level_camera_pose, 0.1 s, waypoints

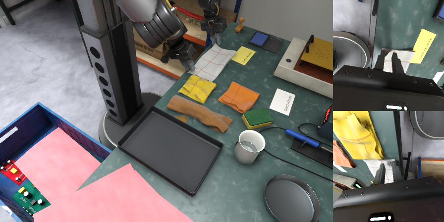R 105 708 792, 45 89 -2, -76 39 53, 20. L 247 705 977, 30 95 -5, 79 -28 -55, 20. Base. Camera 741, 0 79 61, 100 0 0
R526677448545589498424539553020 L562676494530595495579472445020 B500500500

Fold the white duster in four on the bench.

R524673448545590498424539553020 L560672494524597505581483444020
